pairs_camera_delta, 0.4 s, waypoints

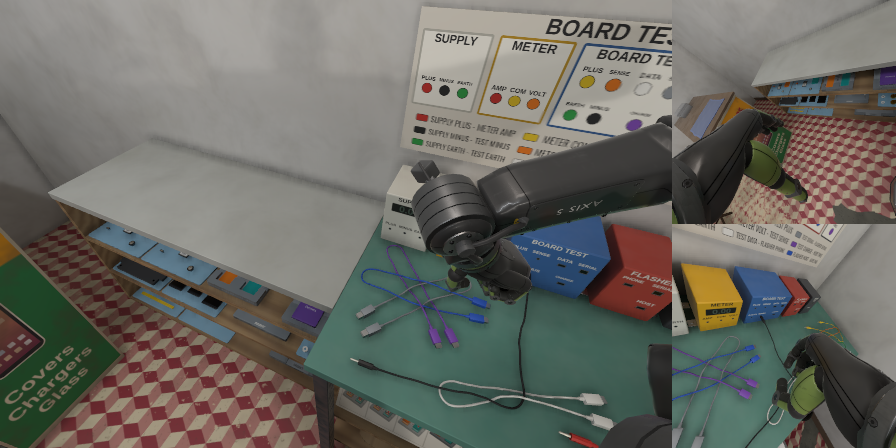R 210 97 485, -2 66 75, 98 -13 14, 7, tips 18 31 106, 18 63 107, 6 43 74, -10 40 66, -21 39 60. L -409 171 297, 0 74 67, 32 63 -70, 96, tips 15 12 123, 21 -106 124, 4 -106 125, -13 -107 122, -28 -104 102. Base. Head -19 42. Camera 586, 0 -74 -67

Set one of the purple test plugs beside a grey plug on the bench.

R: position x=+3 y=+1 z=+0 rotation rx=+0.0 ry=-0.2 rz=+0.2 grip=+1 thumb thumb_x=+0 thumb_y=+0 thumb_z=+0 index index_x=+0 index_y=+0 index_z=+0 middle middle_x=+0 middle_y=+0 middle_z=+0 ring ring_x=+0 ring_y=+0 ring_z=+0 little little_x=+0 little_y=+0 little_z=+0 | L: position x=+4 y=-1 z=-1 rotation rx=+0.0 ry=-0.1 rz=+0.1 | base forward=+2 left=+8 turn_left=+2.1
